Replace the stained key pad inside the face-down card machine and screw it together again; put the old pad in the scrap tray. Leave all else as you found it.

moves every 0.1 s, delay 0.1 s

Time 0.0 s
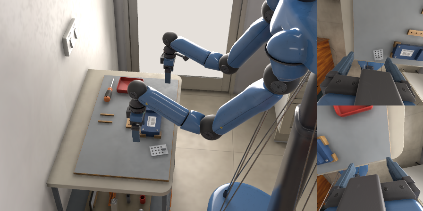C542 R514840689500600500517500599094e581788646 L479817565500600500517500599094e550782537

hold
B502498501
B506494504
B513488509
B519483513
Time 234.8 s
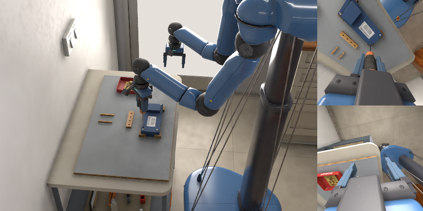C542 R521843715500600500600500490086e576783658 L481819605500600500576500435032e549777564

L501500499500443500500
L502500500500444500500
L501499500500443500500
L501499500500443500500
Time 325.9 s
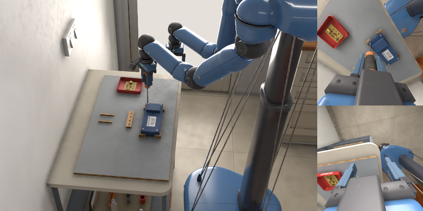C542 R521843715500600500600500490086e576783658 L486819649500600500570500429032e539764590

L501500499500444500500
L501500499500444500500
L501499500500443500500
L501499500500443500500
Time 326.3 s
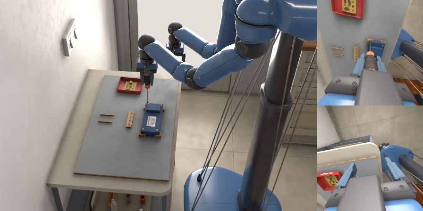C542 R521843715500600500600500490086e576783658 L486819649500600500600500508032e540764589

L501499500500443500500
L501499500500443500500
L501499501500444500500
L501500501501444500500
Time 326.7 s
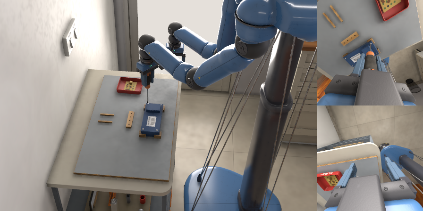C542 R521843715500600500600500490086e576783658 L487819649500600500558500581032e540764590

L501500501501444500500
L501499501500443500500
L500499501500443500500
L500500501500444500500
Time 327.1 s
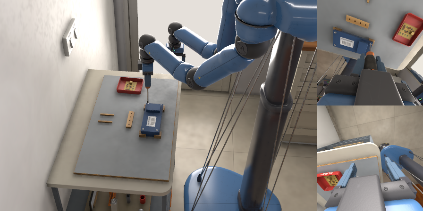C542 R521843715500600500600500490086e576783658 L487819650500600500476500597032e540764590

L500500501500444500500
L500500501500447500500
L500503500500467500500
L500506499500489500500
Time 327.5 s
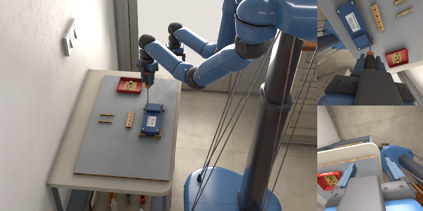C542 R521843715500600500600500490086e576783658 L487820650500600500418500557032e540764590

L500505499
hold
hold
hold
L501503499500524500500
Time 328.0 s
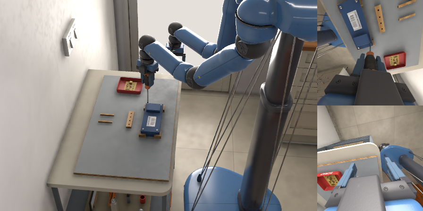C542 R521843715500600500600500490086e576783658 L487820650500600500417500556032e539763590

L501503499500549500500
L501503499500557500500
L500503498500558500500
L500503498500558500500
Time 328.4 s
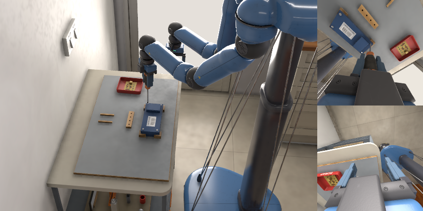C542 R521843715500600500600500490086e576783658 L487820650500600500471500596032e540764590

L500503499500557500500
L500503499500558500500
L500503499500558500500
L499503499500557500500
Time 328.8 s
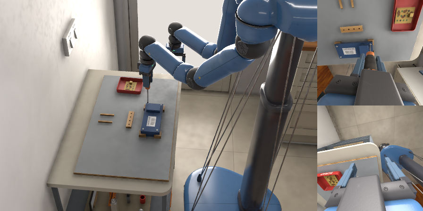C542 R521843715500600500600500490086e576783658 L487820649500600500563500577032e540764589

L499503499500557500500
L499503499500558500500
L499503499500558500500
L499503500500558500500
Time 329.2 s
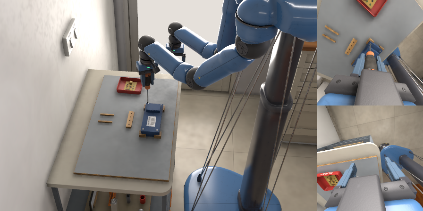C542 R521843715500600500600500490086e576783658 L486820649500600500599500513032e539764589

L499503500500558500500
L499503500500557500500
L500503500501557500500
L500503500501558500500
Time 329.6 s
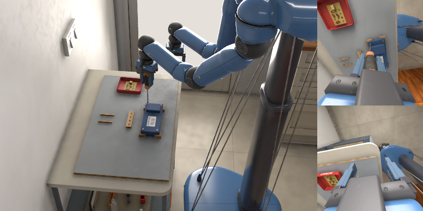C542 R521843715500600500600500490086e576783658 L486820649500600500574500432032e539763590

L500503501500558500500
L500503501500557500500
L500503500500557500500
L501503500501558500500
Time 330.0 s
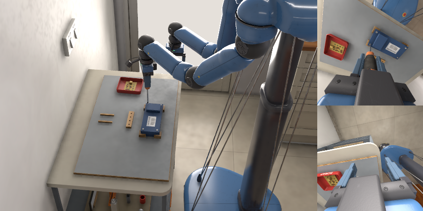C542 R521843715500600500600500490086e576783658 L486820650500600500496500400032e539763590

L501502500501554500500
L501499500500534500500
L500495500500508500500
L500495500500478500500
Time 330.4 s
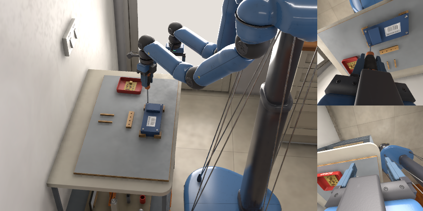C542 R521843715500600500600500490086e576783658 L486820650500600500440500420032e539763590

L500497499500455500500
L500499499500446500500
L500500499500444500500
L500500499500444500500
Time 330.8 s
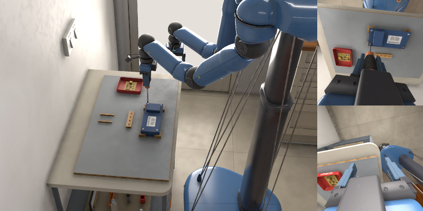C542 R521843715500600500600500490086e576783658 L486819650500600500502500400032e539763590

L500500498500443500500
L500499499500443500500
L501499499500444500500
L501499499500444500500
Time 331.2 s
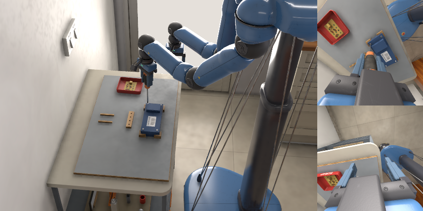C542 R521843715500600500600500490086e576783658 L486819649500600500584500446032e539764589

L501500499500444500500
L501500500500443500500
L501499500500443500500
L501499500500444500500
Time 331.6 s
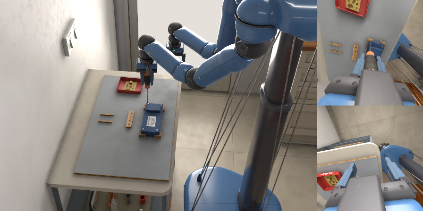C542 R521843715500600500600500490086e576783658 L486819649500600500596500529032e540764589

L501500501500444500500
L502500501500443500500
L501499501501443500500
L501499500501444500500
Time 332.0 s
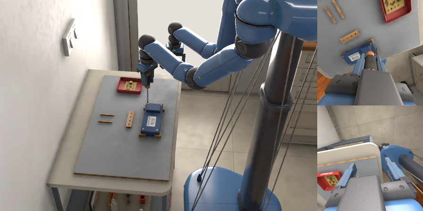C542 R521843715500600500600500490086e576783658 L487819649500600500540500592032e540764589

L500499500500443500500
L500500501500443500500
L500500502500444500500
L500499501500444500500
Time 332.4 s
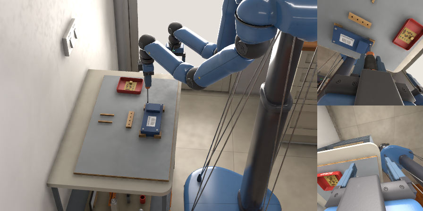C542 R521843715500600500600500490086e576783658 L487819650500600500455500590032e540764590

L500499501500447500500
L500503500500467500500
L500507500500489500500
hold
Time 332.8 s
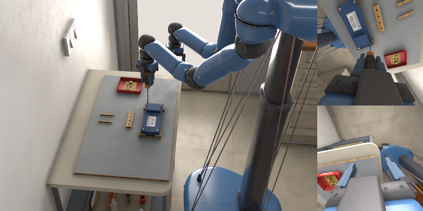C542 R521843715500600500600500490086e576783658 L487820650500600500418500557032e539763590

hold
hold
L501503499500525500500
L501503499500549500500
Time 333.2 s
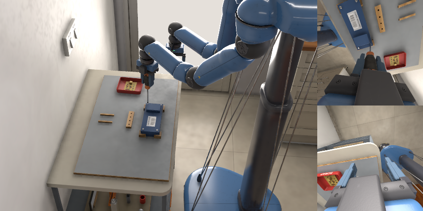C542 R521843715500600500600500490086e576783658 L487821650500600500420500560032e539763590

L501503499500556500500
L501503499500557500500
L500503498500558500500
L500503498500558500500
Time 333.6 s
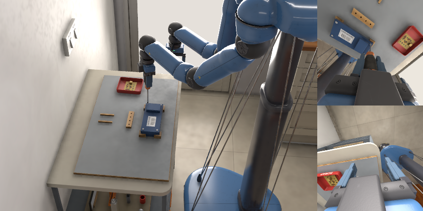C542 R521843715500600500600500490086e576783658 L487821650500600500492500600032e540764590

L500503499500558500500
L500503499500558500500
L499503499500558500500
L499503499500557500500
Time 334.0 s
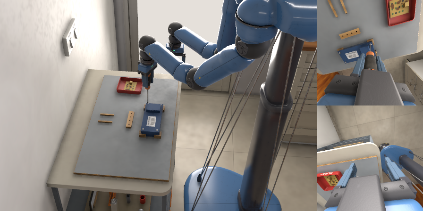C542 R521843715500600500600500490086e576783658 L487821649500600500579500562032e540764589

L499503499500557500500
L499503499500558500500
L499503500500558500500
L499503500500558500500
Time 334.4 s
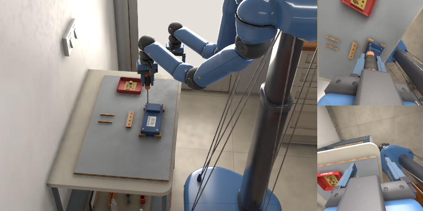C542 R521843715500600500600500490086e576783658 L486821649500600500600500491032e539764590

L500503500500558500500
L500503500500557500500
L500503500500558500500
L500503500500558500500
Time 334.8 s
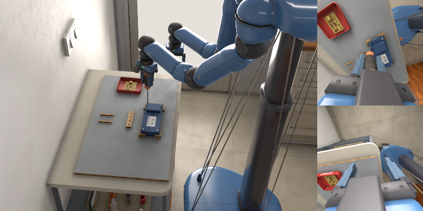C542 R521843715500600500600500490086e576783658 L486821649500600500557500418032e539763590

L500503500500557500500
L500503500500557500500
L500503500500558500500
L501502500500554500500
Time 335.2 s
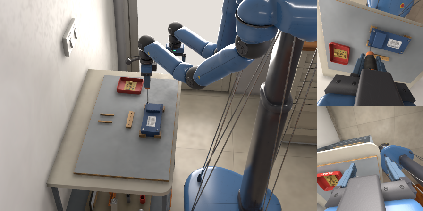C542 R521843715500600500600500490086e576783658 L486821650500600500464500407032e539763590

L501499500500534500500
L500495500500508500500
L500495499500478500500
L500497499500455500500
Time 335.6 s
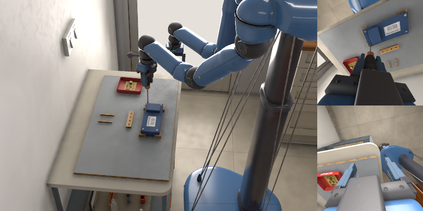C542 R521843716500600500600500490086e576783658 L486820650500600500445500417032e539763590

L500499499500446500500
L500499499500444500500
L500500499500444500500
L500500499500443500500
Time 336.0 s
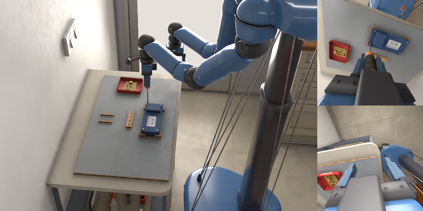C542 R521843715500600500600500490086e576783658 L486819649500600500523500403032e539764590

L501500499500443500500
L501500499500444500500
L501499499500444500500
L501499499500443500500
